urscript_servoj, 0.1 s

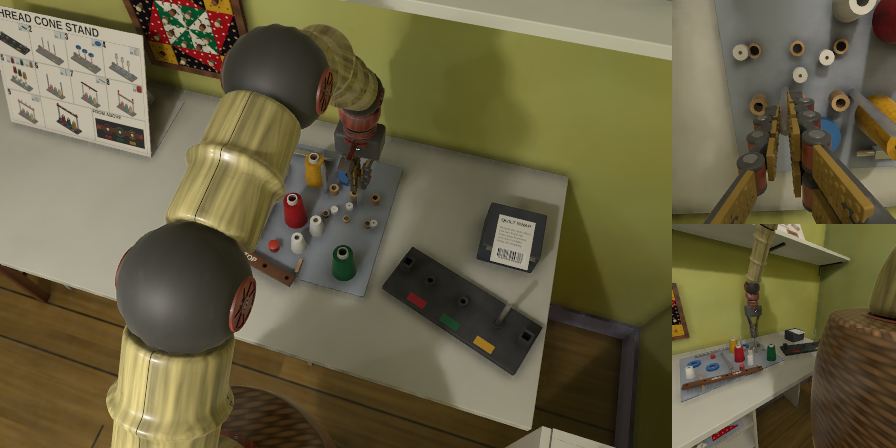R joints 25 46 27 70 1 36 -1, 641 -288 933, 0 0 -100, 43 91 1, 6. Torso joints 412. Base. Camera -16 -197 1931, 49 -2 -87, -13 -99 -4
servoj([0.4450, 0.8095, 0.4726, 1.2196, 0.0111, 0.6318, -0.0150])
rq_move(243)
set_torso([0.412])
set_base([0.000, 0.000, 0.0000])

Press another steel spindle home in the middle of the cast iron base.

servoj([0.4485, 0.7708, 0.4695, 1.2422, 0.0117, 0.6503, -0.0186])
rq_move(255)
set_base([0.000, 0.000, 0.0005])
